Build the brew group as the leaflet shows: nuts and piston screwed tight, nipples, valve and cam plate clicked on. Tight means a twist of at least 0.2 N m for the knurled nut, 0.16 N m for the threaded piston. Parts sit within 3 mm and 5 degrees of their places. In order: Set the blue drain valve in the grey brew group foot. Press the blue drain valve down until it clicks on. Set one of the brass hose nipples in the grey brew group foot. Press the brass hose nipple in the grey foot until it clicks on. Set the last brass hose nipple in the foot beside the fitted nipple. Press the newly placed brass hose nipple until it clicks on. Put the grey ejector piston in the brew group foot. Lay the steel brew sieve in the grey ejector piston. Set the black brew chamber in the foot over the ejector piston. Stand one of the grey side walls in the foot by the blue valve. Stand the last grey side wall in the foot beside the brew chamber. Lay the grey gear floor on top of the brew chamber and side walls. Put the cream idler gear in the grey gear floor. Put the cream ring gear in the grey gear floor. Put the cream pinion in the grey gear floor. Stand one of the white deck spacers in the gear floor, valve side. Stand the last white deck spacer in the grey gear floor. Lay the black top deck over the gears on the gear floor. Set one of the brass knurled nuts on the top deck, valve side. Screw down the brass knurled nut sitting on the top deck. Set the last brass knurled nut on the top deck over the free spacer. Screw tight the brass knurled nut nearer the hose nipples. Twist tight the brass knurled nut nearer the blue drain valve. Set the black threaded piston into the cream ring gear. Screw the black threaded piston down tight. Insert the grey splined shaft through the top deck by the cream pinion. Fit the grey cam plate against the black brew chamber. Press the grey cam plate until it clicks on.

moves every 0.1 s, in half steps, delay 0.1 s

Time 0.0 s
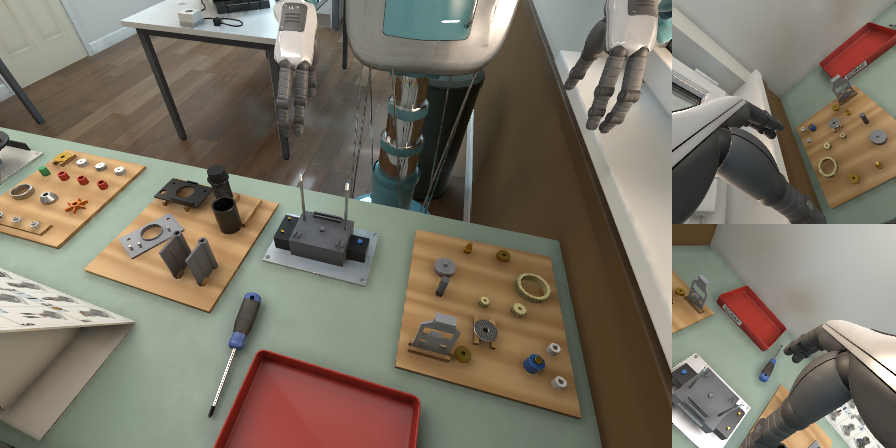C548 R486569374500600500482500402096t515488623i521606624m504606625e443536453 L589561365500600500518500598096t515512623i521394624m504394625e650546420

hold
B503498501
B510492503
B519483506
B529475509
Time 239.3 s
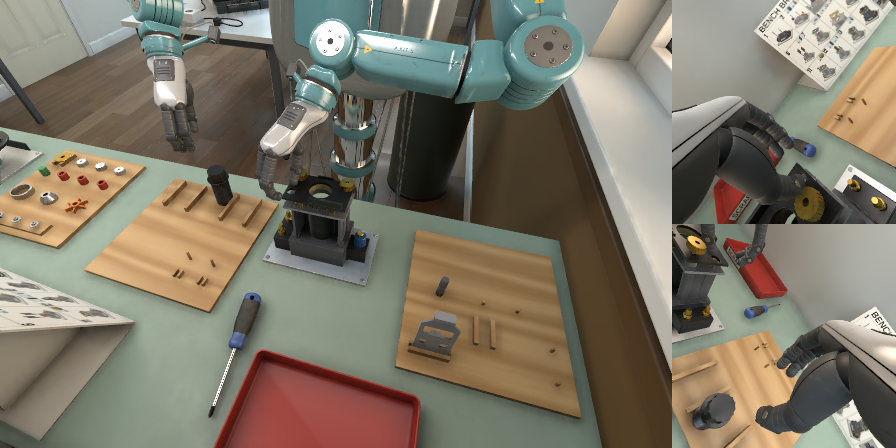C548 R428594395500600500508500400050t515514624i521580626m504579625e387531480 L475597364492599491560512579031t514474623i522428625m504428625e564552370

L519500534t502505501
L534500516t501506501
L541502499t498507501
L534502481
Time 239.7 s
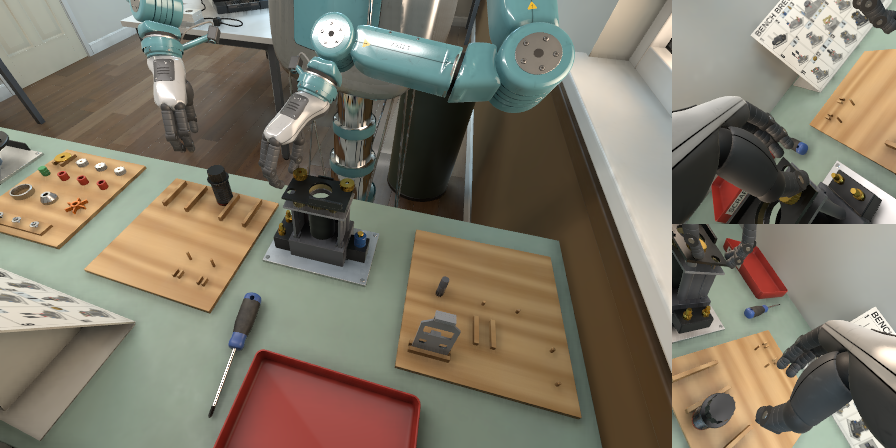C548 R428594395500600500508500400050t515514624i521580626m504579625e387531480 L477597370492599491560512579032t520475624i522428625m504428625e567553371

L523502464t493504500e526480489
L503502456t492500500
L482500460t493495499
L468498478t497493499
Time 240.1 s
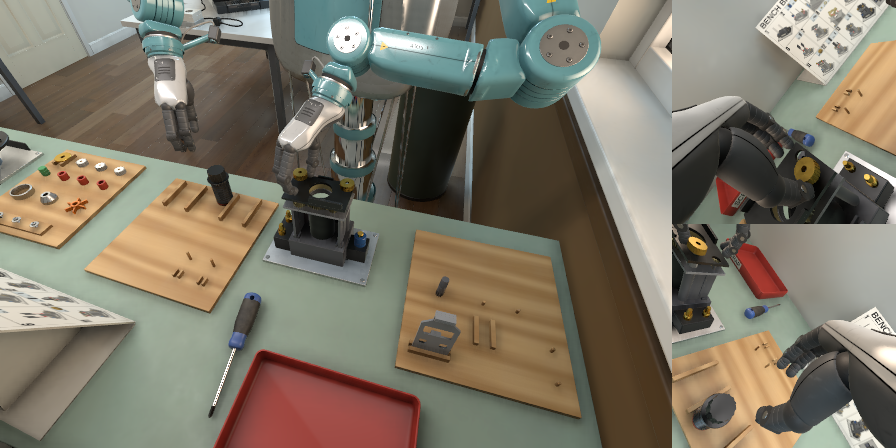C548 R428594395500600500508500400050t515514624i521580626m504579625e387531480 L482598365493599491560512579043t515486625i522428625m504428625e572551370

L462498498t501493499
L466498519t503494500
L478498534t506496500
L499502540t507500501
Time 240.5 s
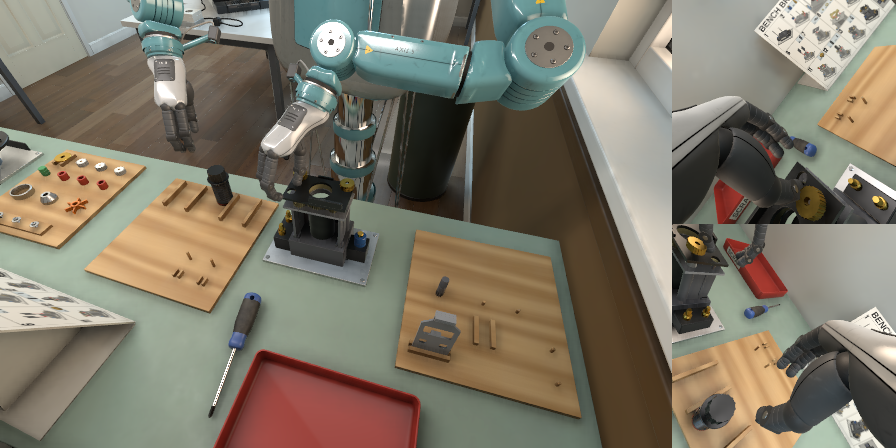C548 R428594394500600500508500400050t515514624i521580626m504579625e387531480 L476597363493599490560512579033t509476623i522428625m504428625e566551369

L519504538t506504501
L535504521t504507502
L540504501t501509502e536490495
L536504480t498509501
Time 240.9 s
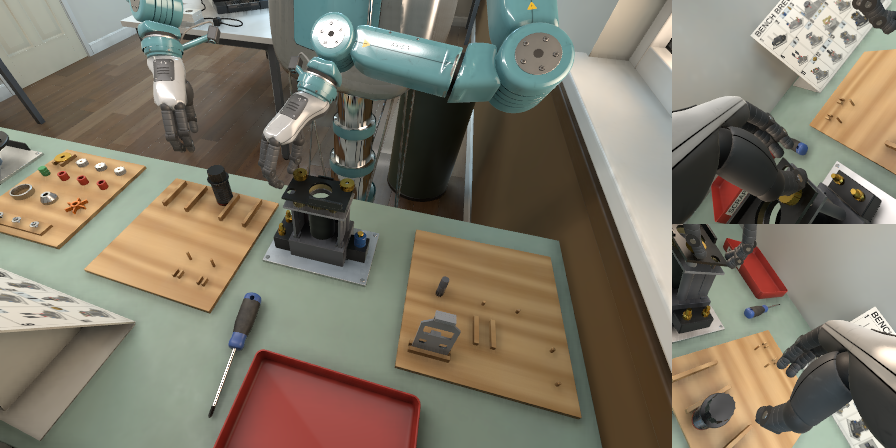C548 R428594395500600500508500400050t515514624i521580626m504579625e387531480 L477597370492599491560512579029t519472624i522428625m504428625e567553371

L525502465t494507500
L507502457t491502500
L484500459t491496500
L469500476t495491499
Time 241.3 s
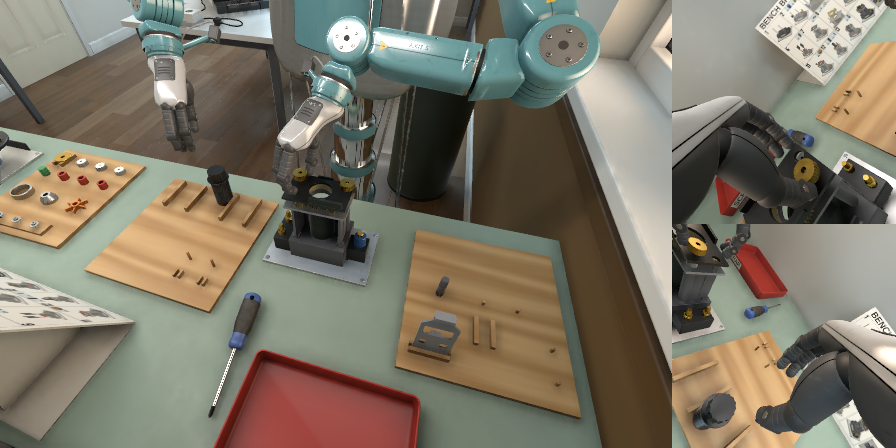C548 R428594395500600499508499400050t515514624i521580626m504579625e387531480 L482597365493599491560512579046t517488625i522428625m504428625e572551370

L460498497t499489499
L466498519t503490499
L478498534t507493500
L499502540t508499501
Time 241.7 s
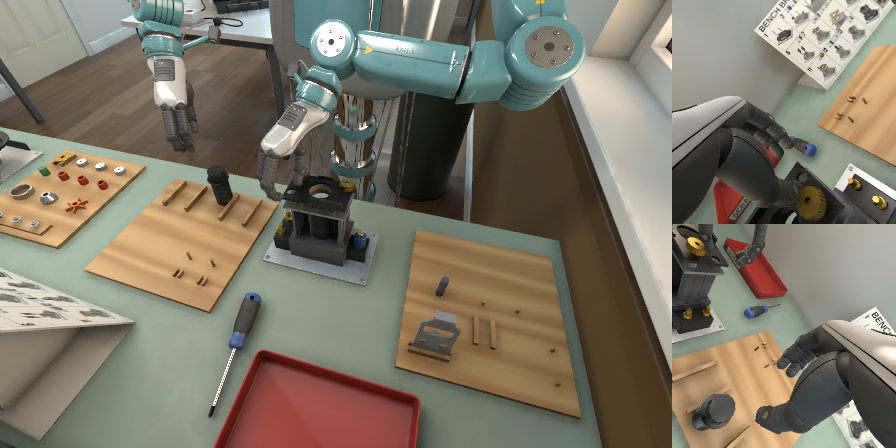C548 R428594394500600500508500400050t515514624i521580626m504579625e387531480 L476597363493599490560512579034t508476623i522428625m504428625e566551369

L517502537t507503501
L533504520t504506501e526496500
L542504502t501509502
L538504481t497510502
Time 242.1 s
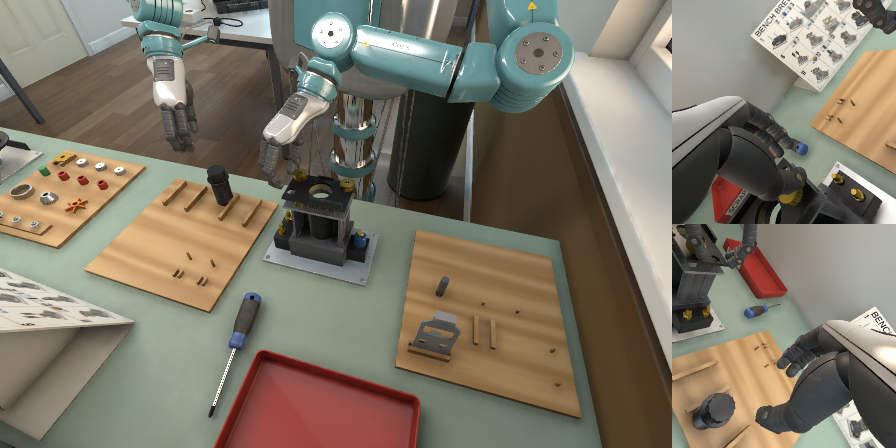C548 R428594395500600500508500400050t515514624i521580626m504579625e387531480 L477597370492599491560512579027t520470623i522428625m504428625e566553370

L527504466t493510501
L507502455t490504500
L485502457t490497499
L467500476t494492499
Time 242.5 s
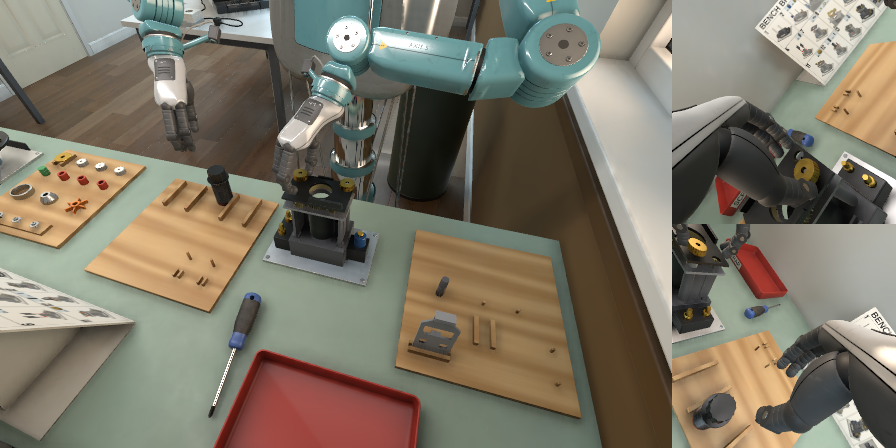C548 R428594395500600500508500400050t515514624i521580626m504579625e387531480 L482597364493599491560512579046t515489625i522428625m504428625e571550369

L460498497t498490499
L466498519t503491500
L478498534t507493500
L499502540t508498501
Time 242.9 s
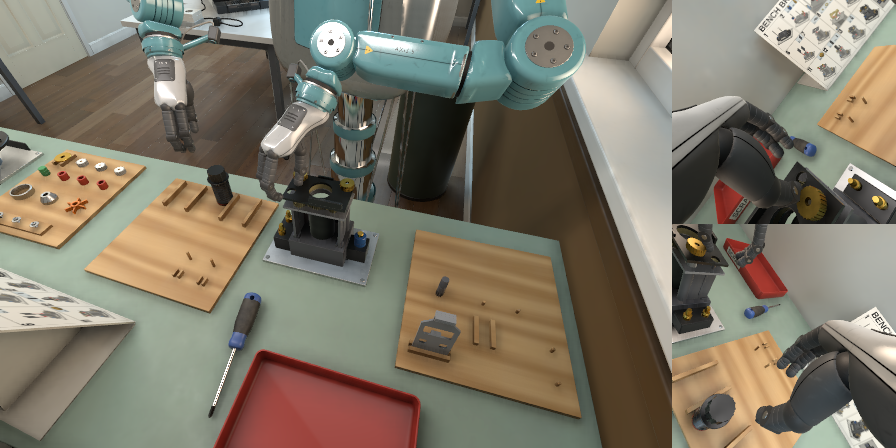C548 R428594394500600500508500400050t515514624i521580626m504579625e387531480 L476597363493599490560512579034t508477623i522428625m504428625e566551369

L517502537t507502501
L535504521t505506501e526498500
L541504506t501509501
L529504497t497510501
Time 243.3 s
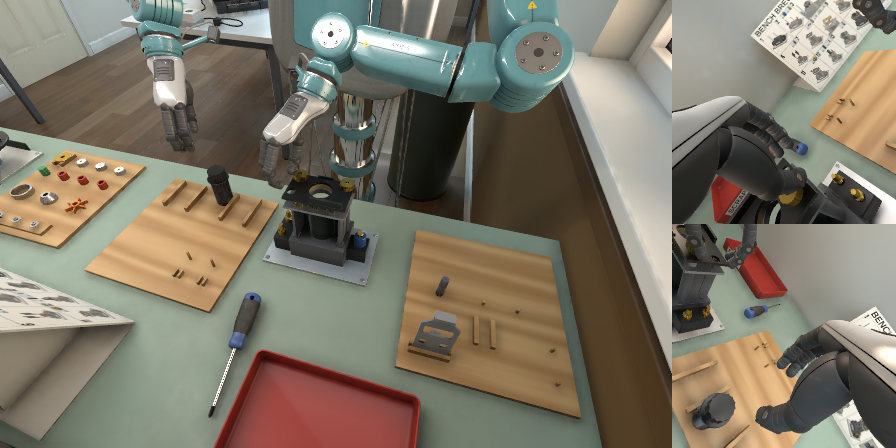C548 R428594395500600500508500400050t515514624i521580626m504579625e387531480 L477597370492599491560512579028t520470623i522428625m504428625e566553371

Lt493509501
L507502494t492505501
Lt492502500
L502500496
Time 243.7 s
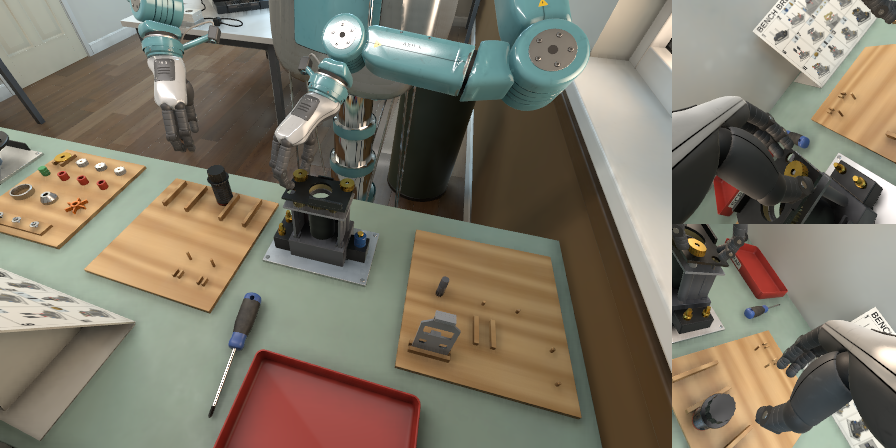C548 R428594395500600500508500400050t515514624i521580626m504579625e387531480 L481597369492599491560512579040t517483625i522428625m504428625e570552370

L507500483t497498500
L510500470t499497500
L500500463
L482500469t501495499
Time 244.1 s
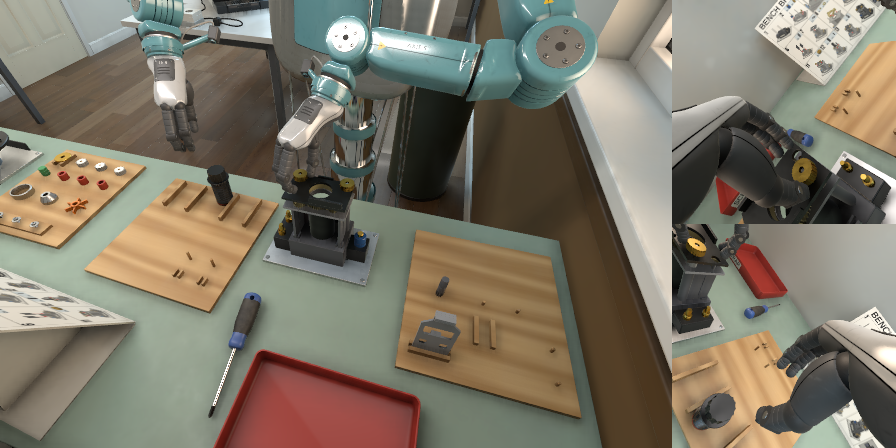C548 R428594395500600500508500400050t515514624i521580626m504579625e387531480 L482597366492599491560512579040t512483625i522428625m504428625e572551370

L467500485t502496499
L463498500t503498500
L468500520t504499500
L479500535t505501501
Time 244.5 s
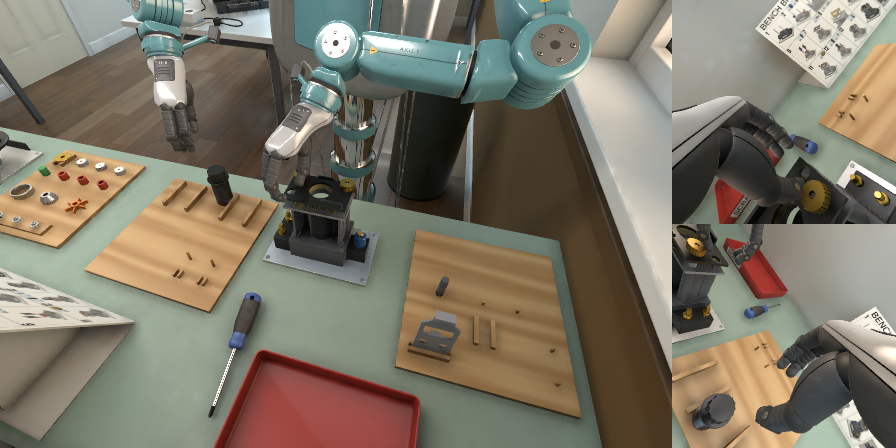C548 R428594395500600500508500400050t515514624i521580626m504579625e387531480 L477597362493599491560512579034t511477624i522428625m504428625e567551369

L501502539
L520502536t503504501e509504504
L534502518t501505501
L539502501t498506501
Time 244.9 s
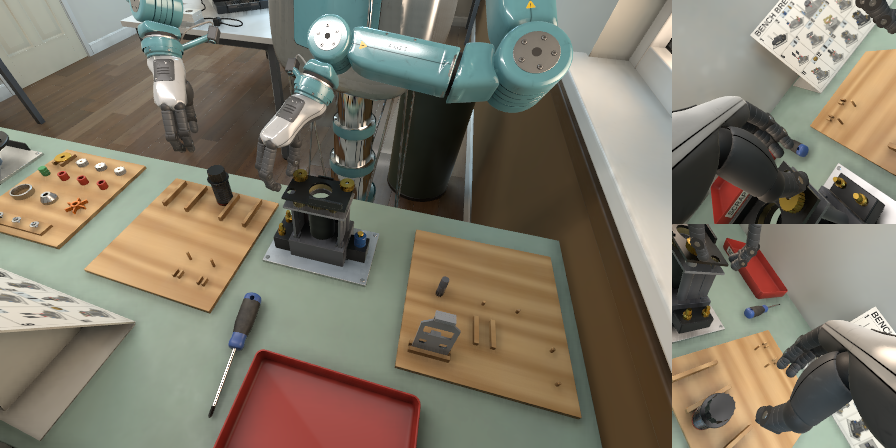C548 R428594395500600500508500400050t515514624i521580626m504579625e387531480 L476597369492599491560512579032t518475624i522428625m504428625e565553370

L534502481t496506500
L523502464t493504500
L505502455t493499499
L486500455t494495499
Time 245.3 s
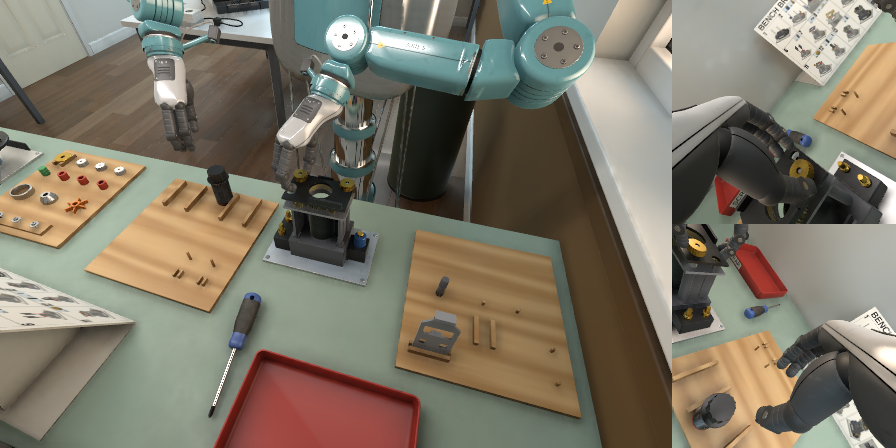C548 R428594395500600499508499400050t515514624i521580626m504579625e387531480 L482598367492599491560512579043t519486625i522428625m504428625e572551370

L466498473t497492499
L454498496t500495500
L461498523t502497500e456506502
L477500540
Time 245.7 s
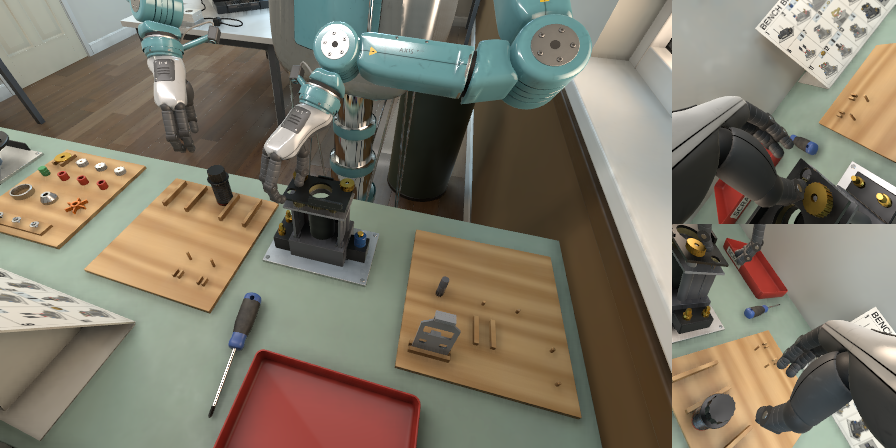C548 R428594395500600500508500400050t515514624i521580626m504579625e387531480 L476598361493599491560512579037t512479624i522428625m504428625e567551369

L502500544t502500500
L523500539
L540500523
L546502504503500499500
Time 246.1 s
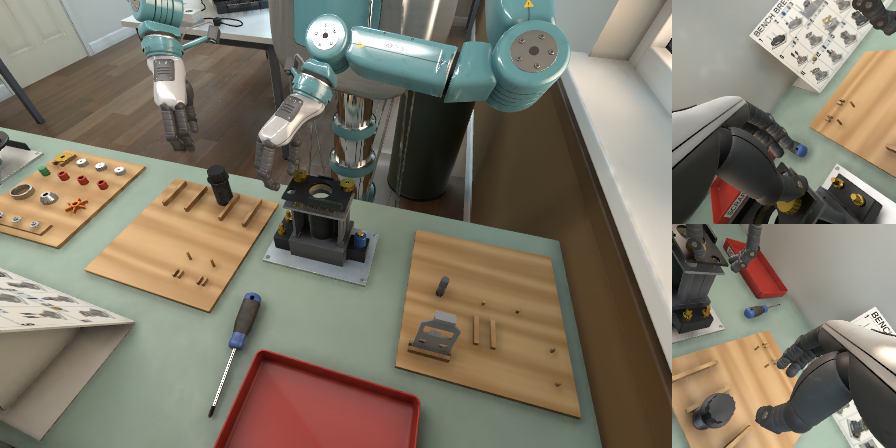C548 R428594395500600500508500400050t515514624i521580626m504579625e387531480 L475597370492599491560512579035t515478624i522428625m504428625e564553371

L535506495510500491500
L517508496519500484500
hold
L499502502506502496500
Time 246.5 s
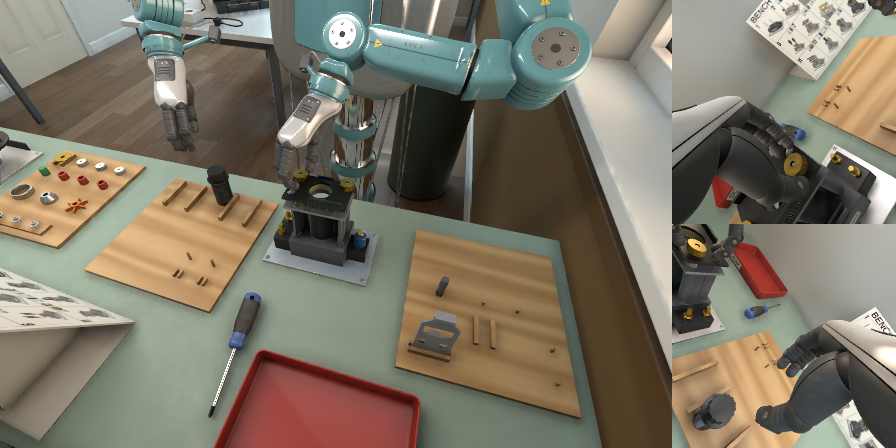C548 R428594395500600500508500400050t515514624i521580626m504579625e387531480 L483598370498600498561503579036t515479624i522428625m504428625e569551370

hold
Lt500498500i499503500m500503500
Lt500495500i499505500m500505500
Li500505500m500505500
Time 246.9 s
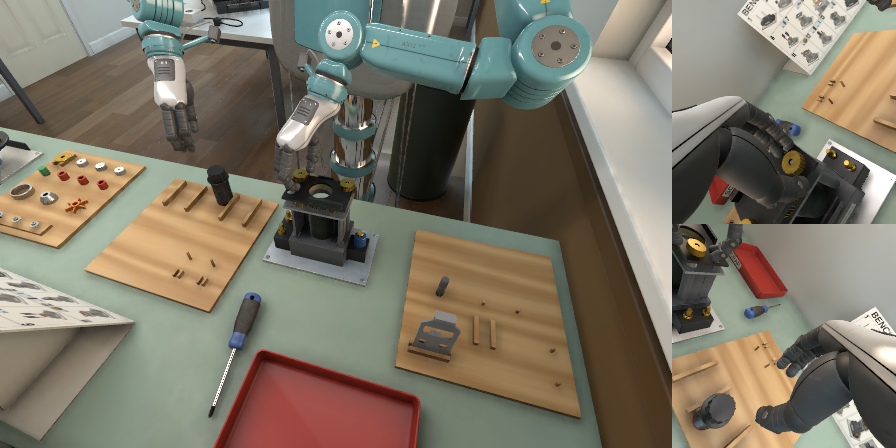C548 R428594395500600500508500400050t515514624i521580626m504579625e387531480 L483599371500600500561500579035t515478624i521428625m504428625e569551370

Lt500496500i500505500m500505500
Lt500496500i500505500m500505500
Li500505500m500506500
Lt500496500i500506500m500506500
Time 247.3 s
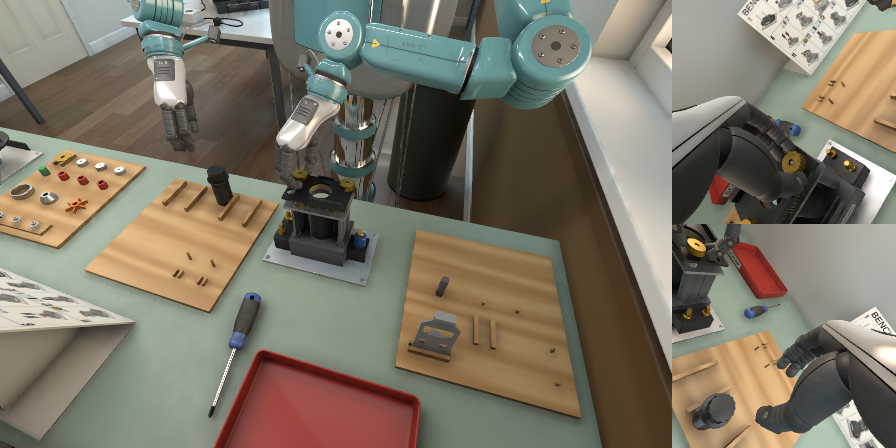C548 R428594395500600500508500400050t515514624i521580626m504579625e387531480 L483599371500600500561500579023t515473624i521435626m504435626e569551370

Lt500501500i500506500m500506500
Li500501500m500506500
Li500500499m500506500
Lm500506500
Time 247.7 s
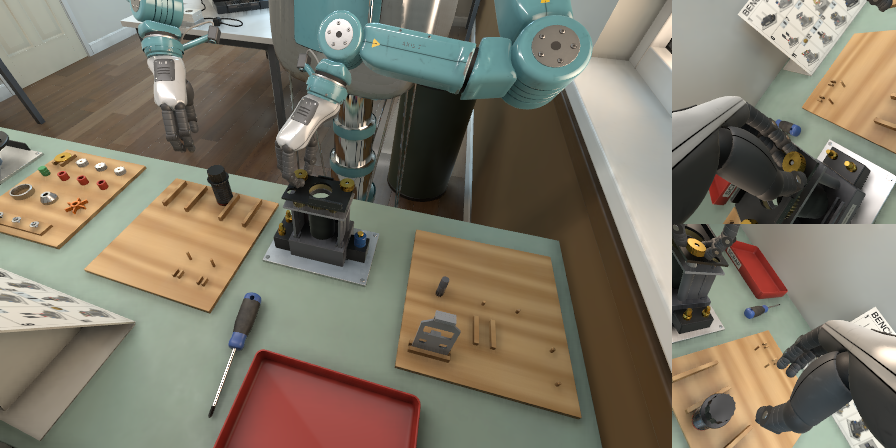C548 R428594395500600500508500400050t515514624i521580626m504579625e387531480 L483599370500600500561500579018t515474625i521438626m504442626e569551370

Lt500494499i500506499m500502499
Lt501485497i499512497m500504497
Lt502477493i499517494m501507495
Lt501481494i499514495
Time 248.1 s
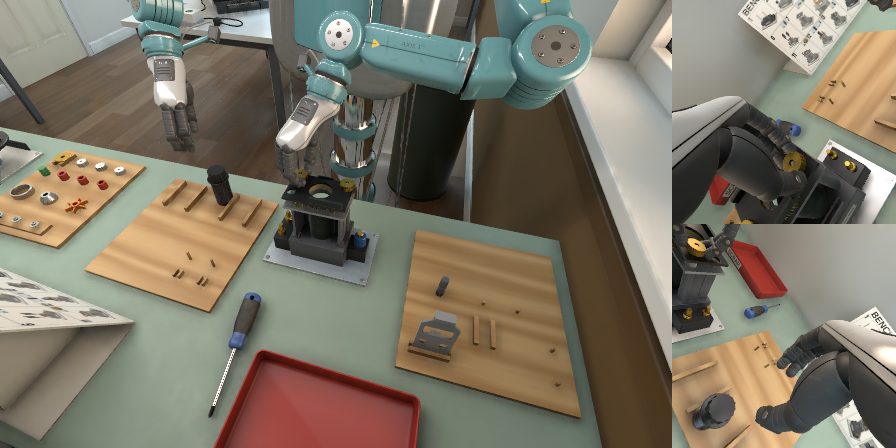C548 R428594395500600500508500400050t515514624i521580626m504579625e387531480 L483599370500600500561500579015t515472624i521439626m504445626e569551370

Li499514495m500506497
Lt502479493i499516494m500507497
Lt501482494i499514495m500506497
hold
L502498501500504500500
L501498503500530500500e519478486
L501500503500558500500t502481494i500516494
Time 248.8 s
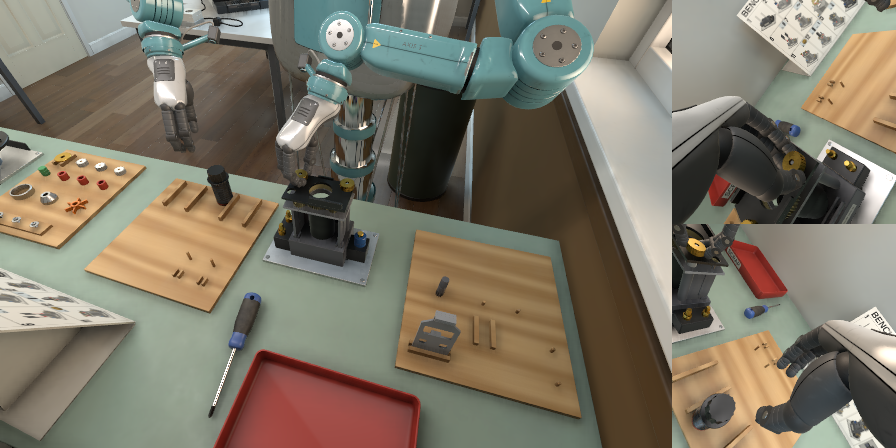C548 R428594395500600500508500400050t515514624i521580626m504579625e387531480 L483599371500600500564500577014t515471624i520439626m504445625e569551370

L502500501500574500500t502478493i500518494m501507497
L501500503501576498500t502476491i499519492m501508496
L501500503501570498500t502475491i498520492
L501500503502562501500
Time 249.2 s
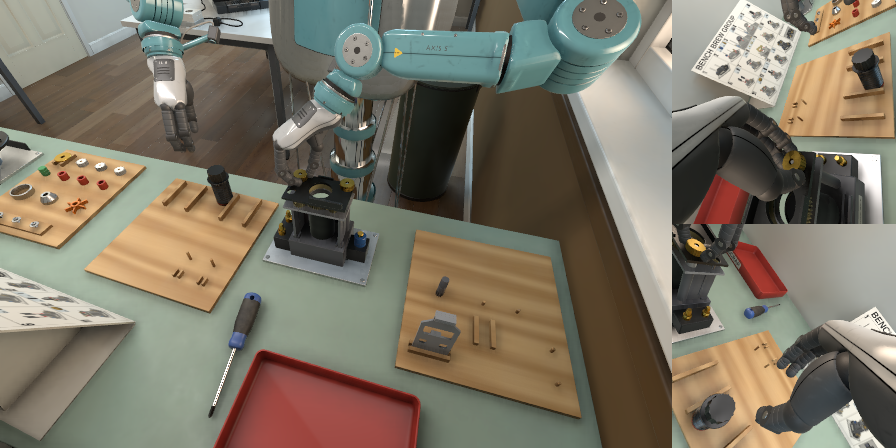C548 R428594395500600500508500400050t515514624i521580626m504579625e387531480 L483599371501600500593500535014t515471624i521439626m504444625e576543365

L501500503502558501500
L502500501500558500500e490456481
L502500501500558500500
L502500501501558498500
